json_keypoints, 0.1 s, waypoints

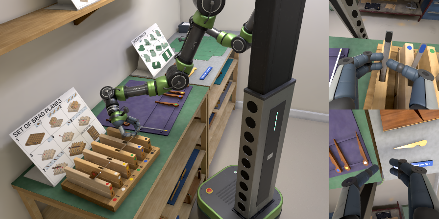R 553 -53 173, 11 5 -99, 41 -91 0, 24, tips 0 -21 145, 12 20 146, -12 20 146. L 155 611 122, -65 -40 -64, -50 87 -3, 5, tips 0 13 127, 12 -9 130, -12 -9 130. Base. Camera -823 1103 972, 69 -47 -55, -60 -80 -8
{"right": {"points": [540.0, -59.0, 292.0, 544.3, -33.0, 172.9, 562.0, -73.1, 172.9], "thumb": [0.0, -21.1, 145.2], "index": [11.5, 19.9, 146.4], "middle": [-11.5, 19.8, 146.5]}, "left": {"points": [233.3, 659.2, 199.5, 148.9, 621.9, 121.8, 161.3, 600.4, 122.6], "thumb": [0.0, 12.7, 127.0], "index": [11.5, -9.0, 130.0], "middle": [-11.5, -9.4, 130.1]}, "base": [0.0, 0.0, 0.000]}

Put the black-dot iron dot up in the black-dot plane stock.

{"right": {"points": [540.2, -58.4, 291.9, 544.5, -32.3, 172.8, 562.3, -72.5, 172.8], "thumb": [0.0, -20.7, 145.1], "index": [11.5, 19.7, 146.3], "middle": [-11.5, 18.8, 146.4]}, "left": {"points": [233.0, 659.8, 200.0, 149.9, 620.4, 122.3, 159.9, 603.1, 122.9], "thumb": [0.0, 6.6, 123.8], "index": [11.5, -3.2, 126.8], "middle": [-11.5, -2.0, 125.7]}, "base": [-0.2, 0.5, 0.000]}
